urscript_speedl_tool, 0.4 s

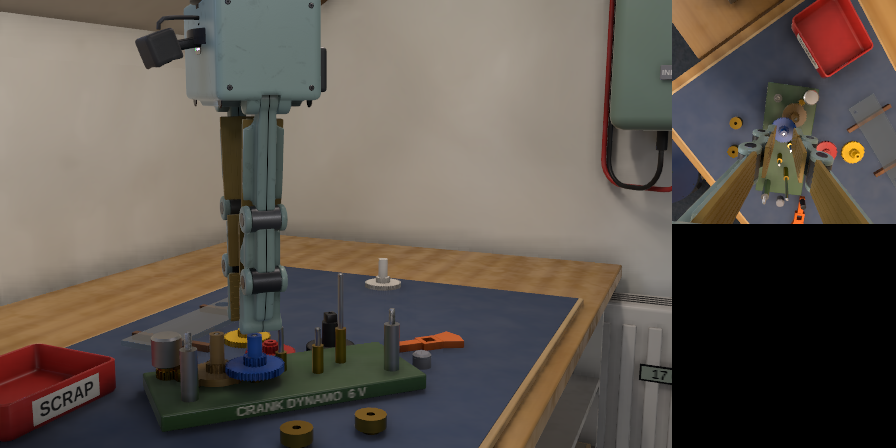R -69 160 606, 0 100 1, -38 -1 93, 27. Camera 259, 0 16 99, 100 0 0

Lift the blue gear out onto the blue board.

speedl(in_tool([0.001, -0.001, 0.018, 0.00, 0.00, 0.00]), a=5)
rq_move(216)
